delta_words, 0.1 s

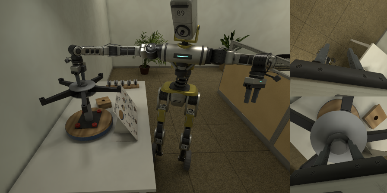R -427 453 969, -1 100 0, 14 0 99, 53. L 560 434 707, -8 96 -28, -90 -19 -39, 52. Base. Camera 839, 0 51 86, 100 -1 0

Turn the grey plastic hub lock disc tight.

R ccw 26 L right 0 B500500500
